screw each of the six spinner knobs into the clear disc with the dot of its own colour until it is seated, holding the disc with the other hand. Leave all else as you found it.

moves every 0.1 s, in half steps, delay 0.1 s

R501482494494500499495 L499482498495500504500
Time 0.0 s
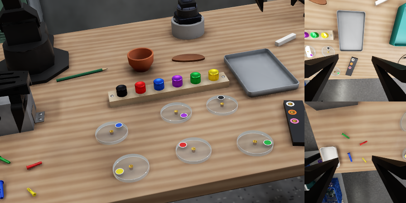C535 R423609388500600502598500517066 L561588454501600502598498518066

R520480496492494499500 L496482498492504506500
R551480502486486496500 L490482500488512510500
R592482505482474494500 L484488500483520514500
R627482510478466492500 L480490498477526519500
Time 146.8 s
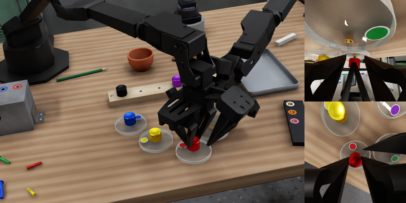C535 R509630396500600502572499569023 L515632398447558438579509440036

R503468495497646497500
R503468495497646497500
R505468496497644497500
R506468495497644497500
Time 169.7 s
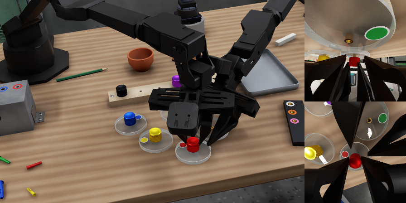C535 R509630396500600503596501472023 L515632398447558438579509440036

R506472492495644497500
R506472492495646497500
R505472493495646497500
R505472493497646497500
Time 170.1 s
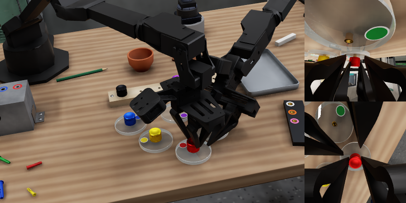C535 R509631396500600502534502406023 L516632398447558438579509440036

R503470495497646497500
R503470495497638497500
R505470496497598497500
R505470496496554495500
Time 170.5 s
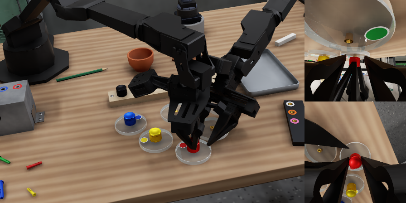C535 R509631396500600502465502406023 L516632398447558438579509440036

hold
hold
R506470495495456494510
R506470495495408494508
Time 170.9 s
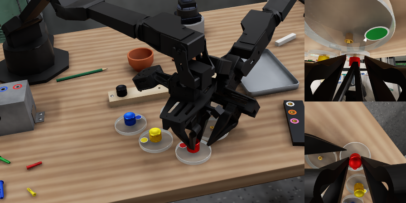C535 R509631396500600502452502412023 L516632398447558438579509440036

R506470495495370494500
R505470493495358494500
R505470493495356494500
R506470492494356492500
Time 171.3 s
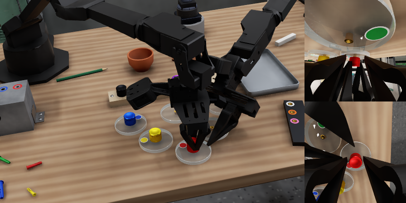C535 R509631396500600502521502402031 L516632398447558438579509440036

R506470492494356492500
R506470492494356492500
R506470492494356492500
R506470492494354492500
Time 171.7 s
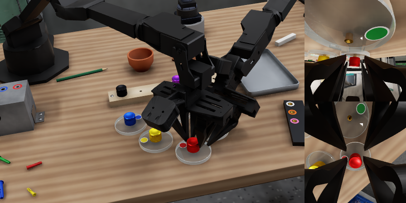C535 R509630396500600502591501459031 L516632398447558438579509440036

R506470492492354494500
R506470492492354494500
R506470492493356495500
R506470495493356495500
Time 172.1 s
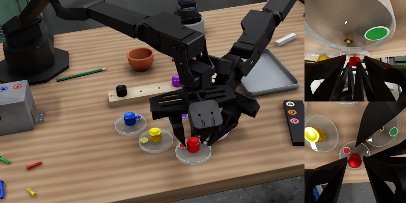C535 R509630396500600502595499531031 L516632398447558438579509440036

R506470495495356494500
R508472494495354494500
R508472494495354494500
R508472494494362492500
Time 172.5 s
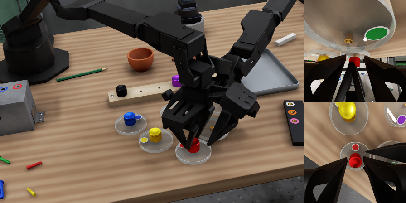C535 R509630396500600502541498591031 L516632398447558438579509440036

R508476494495402494500
R506476495495446494500
hold
hold
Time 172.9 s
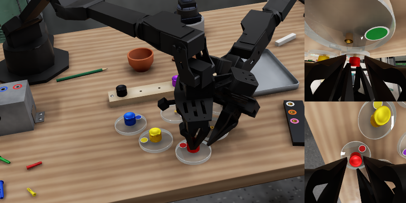C535 R509630396500600502489498599031 L516632398447558438579509440036

R505476496497546497468
R505474496497592497500
R505474496497630497500
R506474495497642497500
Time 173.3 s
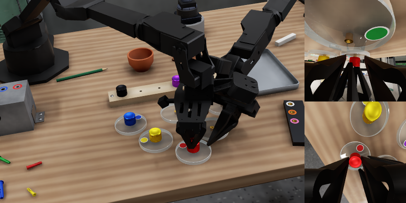C535 R509630396500600502518498598024 L516632398447558438579509440036

R506474495497644497500
R506474495497644497500
R506474495497644497500
R506474495497646497500
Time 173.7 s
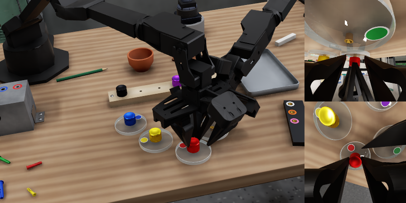C535 R509630396500600502585499553023 L516632398447558438579509440036

R506474495497646497500
R506474495497646497500
R506474495497646497500
R506474495497644497500
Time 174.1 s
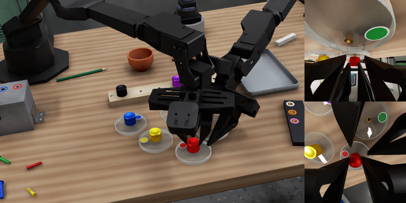C535 R509630396500600502596501472023 L516632398447558438579509440036

R506476495497644497500
R506476495497646497500
R506476495497646497500
R506476495497646497500
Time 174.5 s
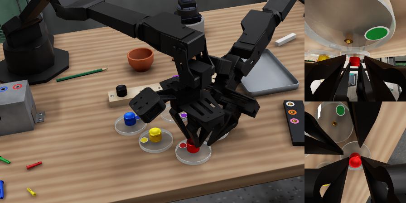C535 R509630396500600502534502406023 L516632398447558438579509440036

R506476495497644497500
R506476495497638497500
R506476495496598495500
R506476495496554495500
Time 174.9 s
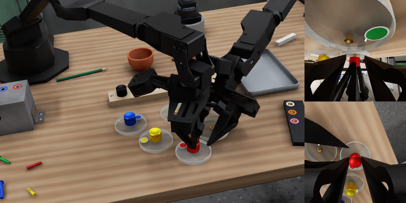C535 R509630396500600502459502409023 L516632398447558438579509440036

hold
hold
R506476495496456495510
R506478495495410494508
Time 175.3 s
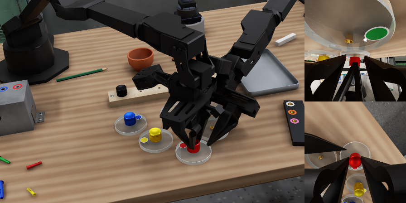C535 R509630396500600502456502410028 L516632398447558438579509440036

R506478495495372494500
R506478495495358494500
R505478496496356495500
R505478496496354495500
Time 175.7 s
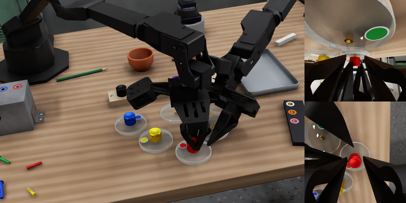C535 R509630396500600502530502405031 L516632398447558438579509440036

R505478496496354495500
R506478495495354494500
R506476495495356494500
R506476495495356494500
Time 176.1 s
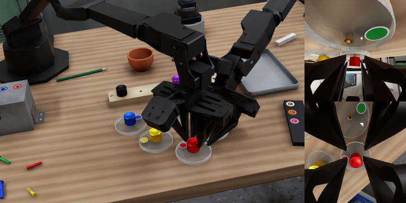C535 R509630396500600502591501459031 L516632398447558438579509440036

R506476495495356494500
R506476495495354494500
R506476495495354494500
R506476495495354494500
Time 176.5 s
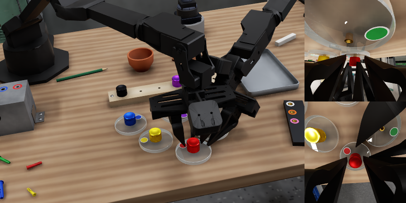C535 R509630396500600502592499540031 L516632398447558438579509440036

R506476495495354494500
R506476495495354494500
R506476495495356494500
R506476495495364494500
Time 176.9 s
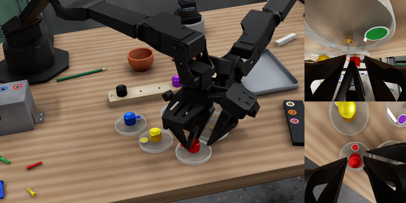C535 R509631396500600502541498591031 L516632398447558438579509440036

R506476495495402494500
R506476495496446495500
hold
R506476495496494495500
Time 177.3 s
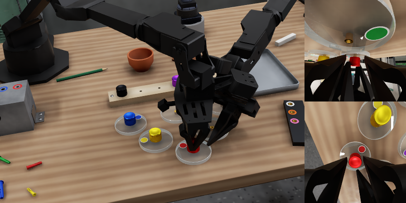C535 R509630396500600502489498599031 L516632398447558438579509440036

hold
hold
R508476494496546495468
R508474494496592495500
R508474494497630497500
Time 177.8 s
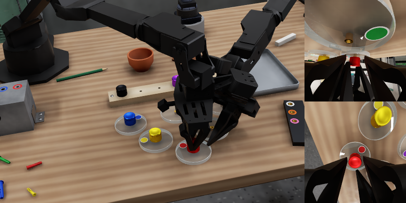C535 R509630396500600502500498600025 L516632398447558438579509440036

R506474495497642497500
R506474495497644497500
R506474495497644497500
R506474495497644497500
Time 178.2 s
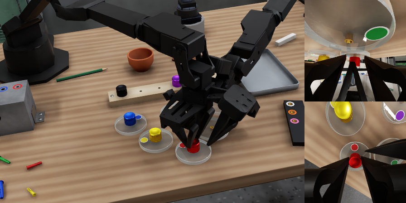C535 R509630396500600502565499576023 L516632398447558438579509440036

R506474495497644497500
R506474495497646497500
R506474495497646497500
R506474495497646497500
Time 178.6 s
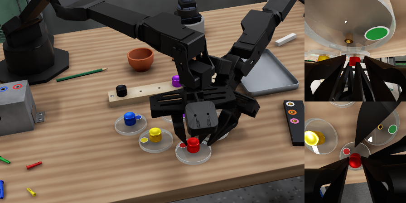C535 R509631396500600502600500493023 L516632398447558438579509440036

R506474495497646497500
R506474495497646497500
R506474495497646497500
R506474495497644497500
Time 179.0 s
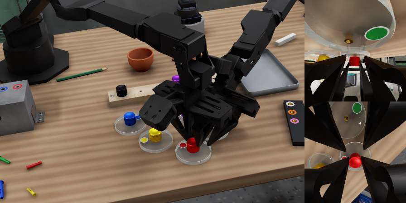C535 R509631396500600502569502428023 L516632398447558438579509440036

R506474495497644497500
R506474495497646497500
R506476495497638497500
R506476495496600495500
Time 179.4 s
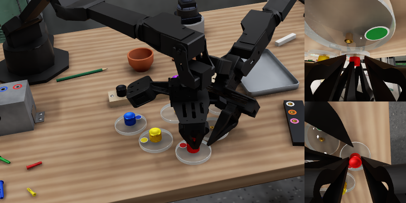C535 R509631396500600502493502400023 L516632398447558438579509440036

R506476495496554495500
hold
hold
R506476495496456495510
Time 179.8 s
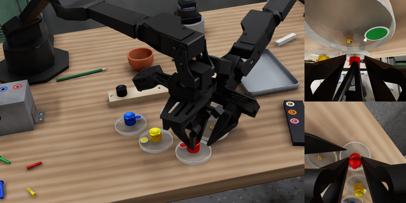C535 R509631396500600502452502412023 L516632398447558438579509440036

R506476495495408494508
R505476496495370494500
R506476495495358494500
R505474496495356494500
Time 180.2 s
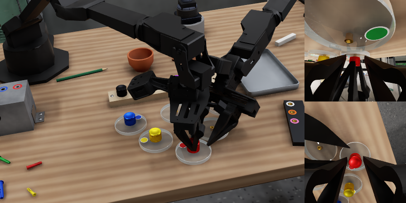C535 R509631396500600502500502400031 L516632398447558438579509440036

R505474496495356494500
R505474496495354494500
R503472495495354494500
R505472493495354494500
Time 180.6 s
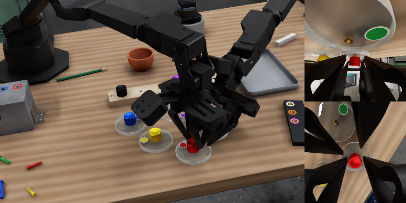C535 R509631396500600502566501425031 L516632398447558438579509440036

R505472493495356494500
R505472493495356494500
R506472492495356494500
R506472492494354492500
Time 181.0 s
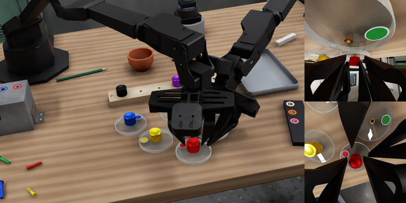C535 R509631396500600502600500510031 L516632398447558438579509440036

R508474494494354492500
R508476494495356494500
R506476495493356495500
R505476496493356495500
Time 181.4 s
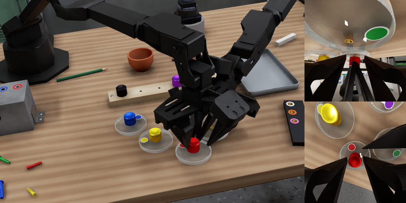C535 R509630396500600502567498574031 L516632398447558438579509440036

R506476495495362494500
R505476496495400494500
R505474496496444495500
hold
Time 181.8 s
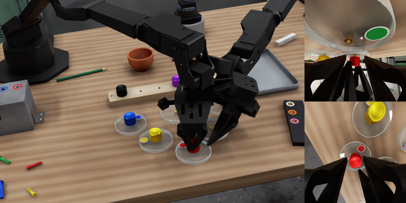C535 R509631396500600502497498600031 L516632398447558438579509440036

hold
R506472495496544495468
R508472494496592495500
R508472494497630497500
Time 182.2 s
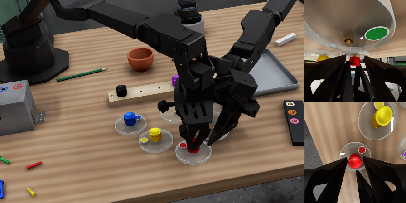C535 R509631396500600502493498600029 L516632398447558438579509440036

R508472494497642497500
R508472494497644497500
R508472494497646497500
R506472495497646497500
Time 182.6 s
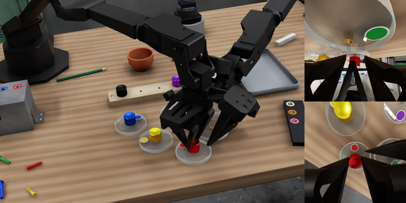C535 R509631396500600502572499569023 L516632398447558438579509440036

R506472495497646497500
R506472495497644497500
R505472493497644497500
R505472493497646497500
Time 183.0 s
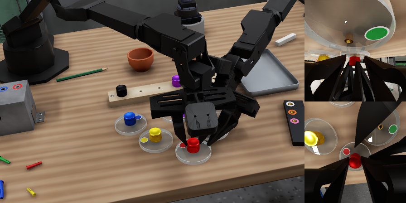C535 R509631396500600502600500493023 L516632398447558438579509440036

R505472493497646497500
R505472493497646497500
R505474493497646497500
R505474493497646497500
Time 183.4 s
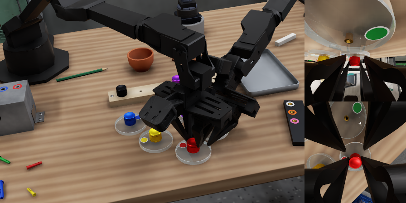C535 R509631396500600502569502428023 L516632398447558438579509440036

R505472493497646497500
R506472495497646497500
R506472495497638497500
R506472495496598495500
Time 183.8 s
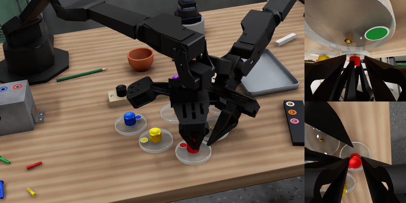C535 R509631396500600502493502400023 L516632398447558438579509440036

R505472496496554495500
hold
hold
R506470495495456494510
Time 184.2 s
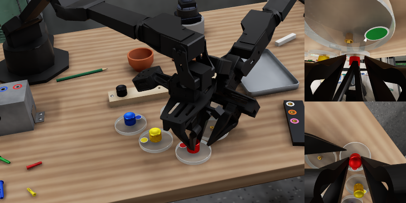C535 R509631396500600502452502412023 L516632398447558438579509440036

R506470495495408494508
R506470495495370494500
R506470495495358494500
R506470495495356494500
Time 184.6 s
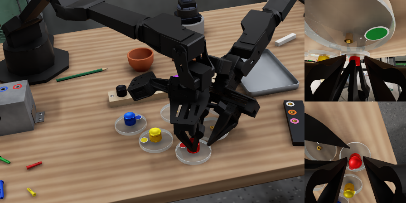C535 R509631396500600502489502401031 L516632398447558438579509440036

R508470494494354492500
R508470494494354492500
R509470492494354492500
R508470494494356492500
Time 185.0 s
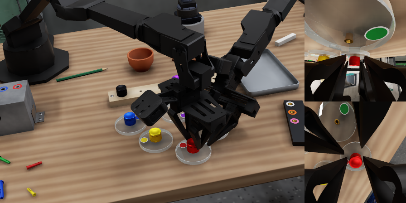C535 R509631396500600502574502433031 L516632398447558438579509440036

R508470494494356492500
R508470494494354492500
R508470494494354492500
R508470494494354492500
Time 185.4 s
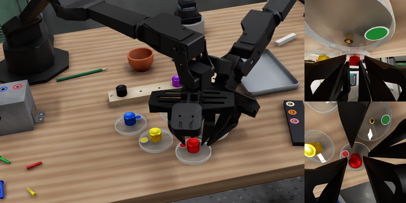C535 R509631396500600502599500510031 L516632398447558438579509440036

R508470494492356494500
R508470494492356494500
R508470494492356494500
R506470495495354494500
